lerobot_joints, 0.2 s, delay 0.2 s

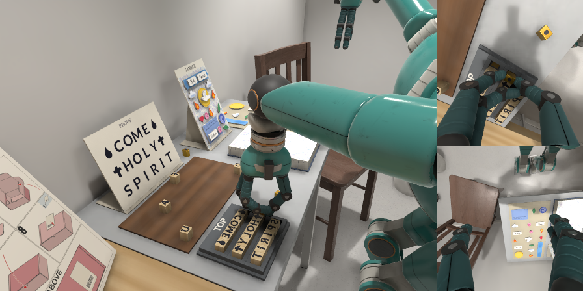R joints 154 90 -77 127 134 -104 -14, 328 -216 1043, 0 0 -100, 0 100 0, 126, tips 0 -75 146, 12 74 147, -12 74 147. L joints 144 122 -115 134 -86 81 -113, 362 388 821, 5 -1 -100, -88 -47 -4, 0, tips 0 14 146, 12 -14 147, -12 10 131. Torso joints 329. Base. Camera 195 842 1223, 43 -77 -47, -88 -47 -4
{"right_j1.pos": 154.4, "right_j2.pos": 90.3, "right_j3.pos": -76.7, "right_j4.pos": 126.6, "right_j5.pos": 133.7, "right_j6.pos": -104.2, "right_j7.pos": -14.4, "right_grip.pos": 100, "right_thumb_x.pos": 0.0, "right_thumb_y.pos": -74.9, "right_thumb_z.pos": 145.6, "right_index_x.pos": 11.5, "right_index_y.pos": 73.6, "right_index_z.pos": 146.7, "right_middle_x.pos": -11.5, "right_middle_y.pos": 73.6, "right_middle_z.pos": 146.7, "left_j1.pos": 143.8, "left_j2.pos": 121.6, "left_j3.pos": -115.3, "left_j4.pos": 133.6, "left_j5.pos": -85.6, "left_j6.pos": 80.7, "left_j7.pos": -112.9, "left_grip.pos": 0, "left_thumb_x.pos": 0.0, "left_thumb_y.pos": 14.4, "left_thumb_z.pos": 146.2, "left_index_x.pos": 11.5, "left_index_y.pos": -14.2, "left_index_z.pos": 147.1, "left_middle_x.pos": -11.5, "left_middle_y.pos": 9.5, "left_middle_z.pos": 130.5, "t1.pos": 328.6, "forward.pos": 0.0, "left.pos": 0.0, "turn_left.pos": 0.0}

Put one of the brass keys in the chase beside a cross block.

{"right_j1.pos": 154.4, "right_j2.pos": 90.2, "right_j3.pos": -76.7, "right_j4.pos": 126.6, "right_j5.pos": 133.7, "right_j6.pos": -104.2, "right_j7.pos": -14.4, "right_grip.pos": 100, "right_thumb_x.pos": 0.0, "right_thumb_y.pos": -74.9, "right_thumb_z.pos": 145.6, "right_index_x.pos": 11.5, "right_index_y.pos": 73.6, "right_index_z.pos": 146.8, "right_middle_x.pos": -11.5, "right_middle_y.pos": 73.6, "right_middle_z.pos": 146.8, "left_j1.pos": 143.3, "left_j2.pos": 121.5, "left_j3.pos": -115.7, "left_j4.pos": 133.7, "left_j5.pos": -86.1, "left_j6.pos": 80.0, "left_j7.pos": -112.9, "left_grip.pos": 0, "left_thumb_x.pos": 0.0, "left_thumb_y.pos": 17.4, "left_thumb_z.pos": 145.2, "left_index_x.pos": 11.5, "left_index_y.pos": -13.2, "left_index_z.pos": 147.1, "left_middle_x.pos": -11.5, "left_middle_y.pos": 10.9, "left_middle_z.pos": 129.8, "t1.pos": 328.6, "forward.pos": -0.1, "left.pos": -0.1, "turn_left.pos": 0.0}
